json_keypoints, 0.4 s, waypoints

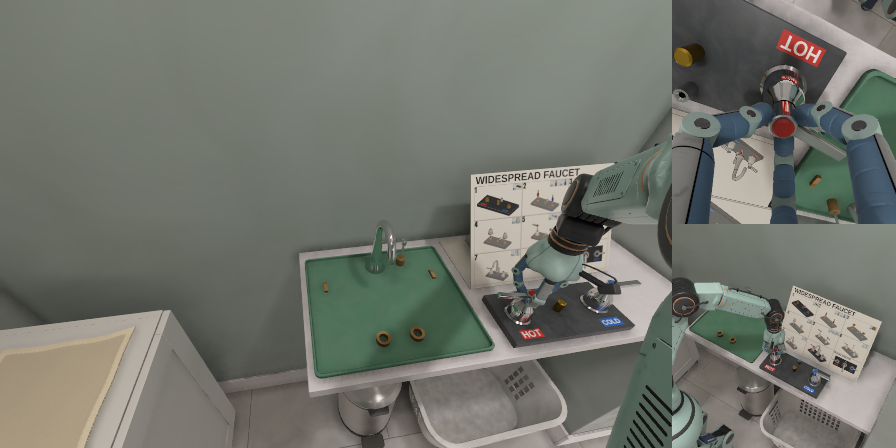R 365 -287 97, 0 0 -100, 12 99 0, 16, tips 0 -19 146, 14 9 146, -11 6 145. Base. Camera 59 196 604, 77 -12 -63, -16 -99 0
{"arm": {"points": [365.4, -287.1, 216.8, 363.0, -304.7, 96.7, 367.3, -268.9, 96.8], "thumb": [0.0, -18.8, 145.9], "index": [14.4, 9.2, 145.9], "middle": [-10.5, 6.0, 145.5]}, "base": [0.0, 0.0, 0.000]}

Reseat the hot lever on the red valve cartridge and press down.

{"arm": {"points": [365.5, -287.0, 215.2, 364.0, -297.2, 95.2, 366.4, -276.3, 95.2], "thumb": [0.0, 0.7, 136.0], "index": [-9.8, -5.7, 129.3], "middle": [11.7, -7.1, 129.3]}, "base": [0.3, 0.4, 0.000]}
